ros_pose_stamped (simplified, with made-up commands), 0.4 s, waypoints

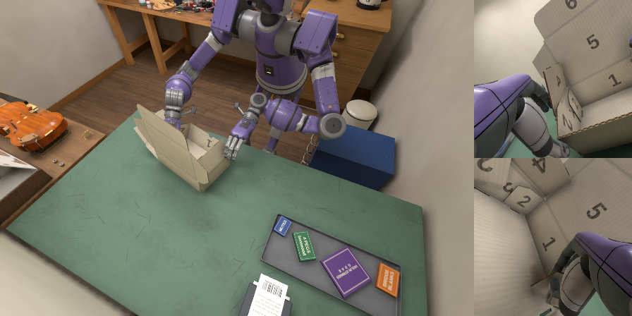R 615 -122 39, 41 -3 -91, 70 66 29, 0, tips 15 37 106, 19 50 108, 6 46 60, -10 43 56. L 505 99 82, 57 1 -82, -81 -15 -56, 62, tips 15 -8 124, 20 -84 125, 4 -86 125, -13 -86 122. Base. Camera 933 406 747, -50 -33 -80, -55 83 0
right_pose: {position: {x: 0.6146, y: -0.1216, z: 0.0392}, orientation: {x: 0.408, y: 0.888, z: 0.074, w: 0.197}}
right_gripper: {position: 0.0000}
right_thumb: {thumb_x: 0.0154, thumb_y: 0.0367, thumb_z: 0.1058}
right_index: {index_x: 0.0192, index_y: 0.0504, index_z: 0.1085}
right_middle: {middle_x: 0.0065, middle_y: 0.0459, middle_z: 0.0601}
right_ring: {ring_x: -0.0104, ring_y: 0.0428, ring_z: 0.0557}
left_pose: {position: {x: 0.5052, y: 0.0988, z: 0.0819}, orientation: {x: -0.725, y: 0.622, z: -0.220, w: 0.198}}
left_gripper: {position: 0.0619}
left_thumb: {thumb_x: 0.0149, thumb_y: -0.0079, thumb_z: 0.1243}
left_index: {index_x: 0.0204, index_y: -0.0838, index_z: 0.1251}
left_middle: {middle_x: 0.0044, middle_y: -0.0857, middle_z: 0.1254}
left_ring: {ring_x: -0.0127, ring_y: -0.0863, ring_z: 0.1216}
base: {forward: 0.0000, left: 0.0000, turn_left: 0.000}

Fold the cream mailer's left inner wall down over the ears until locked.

right_pose: {position: {x: 0.6131, y: -0.1232, z: 0.0171}, orientation: {x: 0.410, y: 0.890, z: 0.068, w: 0.185}}
right_thumb: {thumb_x: 0.0184, thumb_y: 0.0475, thumb_z: 0.1009}
right_index: {index_x: 0.0218, index_y: 0.0398, index_z: 0.1008}
right_middle: {middle_x: 0.0064, middle_y: 0.0451, middle_z: 0.0627}
right_ring: {ring_x: -0.0106, ring_y: 0.0420, ring_z: 0.0564}
left_pose: {position: {x: 0.5302, y: 0.0786, z: 0.0906}, orientation: {x: -0.674, y: 0.677, z: -0.214, w: 0.206}}
left_gripper: {position: 0.0624}
left_thumb: {thumb_x: 0.0148, thumb_y: -0.0076, thumb_z: 0.1243}
left_index: {index_x: 0.0218, index_y: -0.0840, index_z: 0.1256}
left_ring: {ring_x: -0.0127, ring_y: -0.0859, ring_z: 0.1216}
base: {forward: -0.0001, left: 0.0000, turn_left: 0.000}
